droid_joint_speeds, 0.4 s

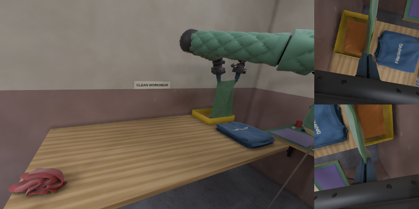R joints 102 51 -101 95 94 -84 -47, 856 -329 424, 8 0 -100, 100 0 8, 3. L joints 99 27 -99 94 104 -60 -26, 833 -79 423, 9 -42 -90, -100 -2 -9, 3. Torso joints 833. Base. Camera -83 925 531, 87 -40 -28, -40 -91 7

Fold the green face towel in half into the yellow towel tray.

[-0.07, -0.05, 0.00, -0.10, -0.07, 0.09, -0.05, 0.99, -0.04, -0.03, -0.04, -0.09, -0.04, 0.07, -0.06, 0.98, -0.002, 0.000, 0.000, 0.000]
